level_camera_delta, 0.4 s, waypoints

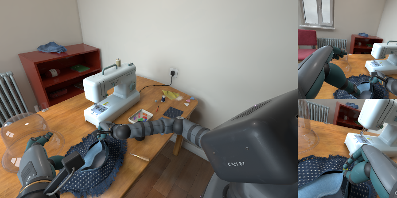R -208 597 537, -43 90 6, -40 -25 88, 0, tips 11 37 123, 17 51 124, 7 44 63, -10 42 56, -22 42 51. L -206 355 269, 9 61 79, 85 36 -37, 96, tips 15 12 123, 21 -106 124, 4 -106 125, -13 -107 122, -28 -104 102. Camera 686, 4 54 84, 100 -7 0

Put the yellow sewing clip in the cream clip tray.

R500492498500481498501t512530486i505474485m500500500r500500500l500500500 L500500501500500500500
